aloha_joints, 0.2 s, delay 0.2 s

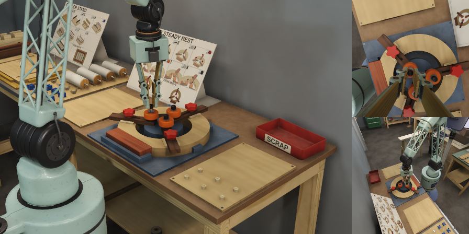R joints 80 9 133 0 39 121, 109 -466 128, 0 0 -100, -36 -93 0, 17. Torso joints 10. Camera -1154 538 827, 67 -60 -43, -67 -74 -1
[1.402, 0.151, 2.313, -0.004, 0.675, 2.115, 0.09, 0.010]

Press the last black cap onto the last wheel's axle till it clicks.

[1.401, 0.161, 2.320, -0.007, 0.660, 2.117, 0.05, 0.010]
